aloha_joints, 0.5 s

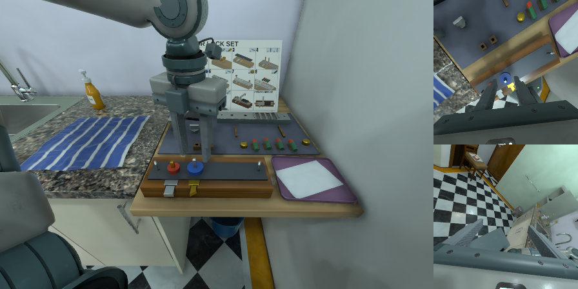R joints 147 -7 0 116 118 -75 36, -146 -1 442, -37 78 -51, 60 61 52, 128. L joints 149 41 -118 131 132 -76 73, 376 189 96, 0 0 -100, -2 -100 0, 48. Torso joints 527. Base. Head 22 39. Camera 131 34 348, 72 30 -63, 38 -92 0
[2.609, 0.719, -2.066, 2.292, 2.312, -1.335, 1.267, 0.38, 2.561, -0.122, 0.005, 2.032, 2.065, -1.313, 0.620, 1.00, 0.527, 0.000, 0.000, 0.000, 0.391, 0.676]

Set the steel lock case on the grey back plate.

[2.392, 0.615, -2.013, 1.968, 2.201, -1.423, 0.748, 0.57, 2.561, -0.122, 0.005, 2.035, 2.065, -1.311, 0.622, 1.00, 0.528, 0.000, 0.000, 0.000, 0.391, 0.676]
